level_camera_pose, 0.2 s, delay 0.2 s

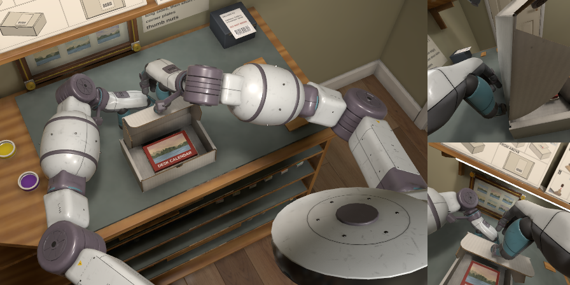R -121 1181 852, -26 97 5, -45 -16 88, 39, tips 22 29 153, 29 88 154, 5 88 154. L -159 1386 890, 29 94 -17, -80 14 -58, 45, tips 21 -25 153, 30 -91 154, 6 -91 154. Base. Camera 2261, 3 85 52, 100 -3 0
R470795463474597505455484588039t500500500i500500500m500500500 L460847472529594483420514442045t500500500i500500500m500500500 B500500500

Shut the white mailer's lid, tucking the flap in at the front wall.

R474803454476597503455486588041t499498500i500501500 L460847472529594483420514442046
